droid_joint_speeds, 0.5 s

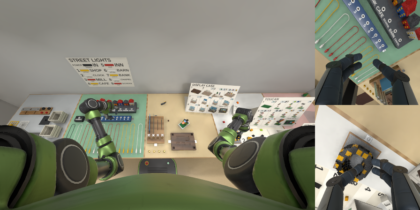R joints 47 19 69 -38 -92 -85, 369 -623 90, 2 3 -100, 79 61 3, 19, tips 0 -19 146, 12 18 146, -12 17 146. L joints 28 -1 116 38 -97 121, 452 339 222, 0 0 -100, 74 -67 0, 24, tips 0 21 146, 12 -20 147, -12 -20 147. Torso joints 769. Base. Head 0 59. Camera 101 -1 960, 51 0 -86, 0 -100 0

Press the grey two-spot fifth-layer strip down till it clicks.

[0.07, -0.01, 0.00, 0.00, 0.06, -0.05, 0.85, 0.000, 0.000, 0.000, 0.000, 0.000, 0.000, 0.000, 0.000, 0.000, 0.00, 0.00, 0.00, 0.00, 0.00, 0.00, 0.81, 0.000, 0.000, 0.000, 0.000, 0.000, 0.000, 0.000, 0.000, 0.000, 0.000, 0.000, 0.000, 0.000, 0.00, 0.00]
